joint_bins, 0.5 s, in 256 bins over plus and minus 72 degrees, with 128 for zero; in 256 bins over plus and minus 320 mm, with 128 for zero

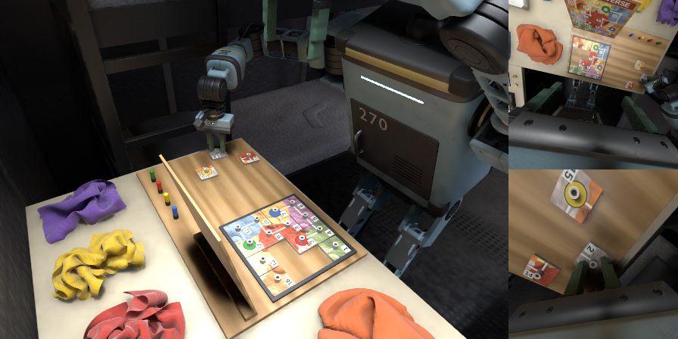R joints 97 77 -90 116 82 -79 -5, 399 -404 39, 0 0 -100, 70 -72 0, 28. L joints 149 0 -82 58 121 -115 68, 432 -19 479, 0 0 -100, 0 -100 0, 110. Torso joints 454. Base. Camera 786 416 637, -43 -67 -61, -84 54 1

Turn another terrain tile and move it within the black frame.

127 128 128 128 128 129 128 15 128 128 128 128 128 128 128 255 128 128 128 128
